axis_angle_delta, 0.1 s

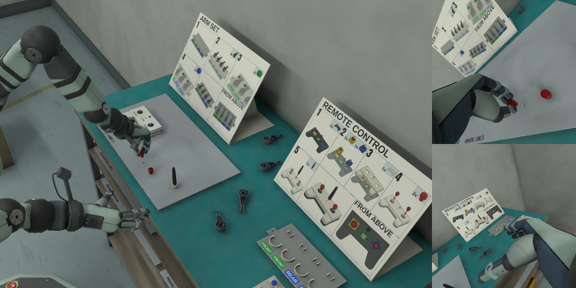R 510 -130 263, 41 82 -40, 86 -50 -13, 81, tips 13 -10 103, 18 89 104, 3 90 105, -11 90 102. L 473 271 58, -3 -2 -100, -57 -82 3, 10, tips 12 -26 104, 20 -49 106, 6 -49 105, -8 -35 52. Base. Camera 715 -875 1099, -1 75 -66, 100 1 0

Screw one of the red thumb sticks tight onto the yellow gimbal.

right position: 0.1 0.0 0.0; rotation: -0.99 0.00 -0.12 0.1
left position: -0.3 2.2 1.6; rotation: 0.00 0.00 1.00 13.0; gripper: 0.0; thumb: 0.0 -0.5 -0.1; index: -0.1 0.4 -0.1; middle: 0.0 0.2 -0.1; ring: 0.0 0.0 0.0
base: 0.0 0.0 0.0
